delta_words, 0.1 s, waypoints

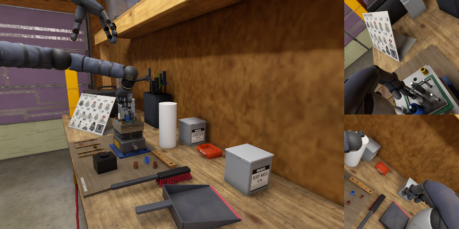R -255 -92 683, 0 100 0, 85 0 53, 96, tips 15 -12 123, 21 106 124, 4 106 125, -13 107 122, -28 104 102. L -247 223 1074, 0 100 0, 55 0 -83, 29, tips 15 -25 124, 24 -69 125, 7 -70 125, -10 -41 60, -22 -40 55. Base. Camera 482, 0 23 97, 100 -1 0

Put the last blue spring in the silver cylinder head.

R right 0 L right 2 up 29 near 3 tipaway 0 open 1t500500500i500500500m500500500r500499503l500501502 B500500500
